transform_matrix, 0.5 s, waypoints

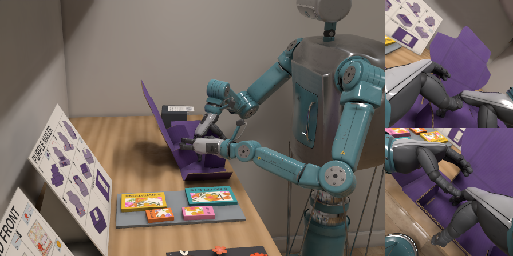R 454 -26 39, -36 16 -92, 93 19 -33, 96, tips 15 -8 122, 21 106 124, 4 104 126. L 524 6 97, 18 -97 -17, -98 -19 2, 68, tips 16 -7 125, 21 -90 125, 5 -89 125. Base. Camera 763 1418 627, -15 -93 -32, -99 15 2
right matrix: -0.119 0.925 -0.360 0.454 0.969 0.187 0.160 -0.026 0.216 -0.330 -0.919 0.039; gripper: 0.096; thumb: 0.015 -0.008 0.122; index: 0.021 0.106 0.124; middle: 0.004 0.104 0.126
left matrix: 0.055 -0.981 0.185 0.524 -0.167 -0.192 -0.967 0.006 0.984 0.022 -0.174 0.097; gripper: 0.068; thumb: 0.016 -0.007 0.125; index: 0.021 -0.090 0.125; middle: 0.005 -0.089 0.125
base: 0.000 0.000 0.000

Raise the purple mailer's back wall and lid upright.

right matrix: -0.116 0.915 -0.386 0.454 0.970 0.187 0.152 -0.027 0.212 -0.357 -0.910 0.032; thumb: 0.014 -0.007 0.123; middle: 0.003 0.112 0.125
left matrix: 0.049 -0.985 0.168 0.518 -0.169 -0.174 -0.970 0.006 0.984 0.019 -0.175 0.090; thumb: 0.015 -0.003 0.125; middle: 0.002 -0.085 0.124
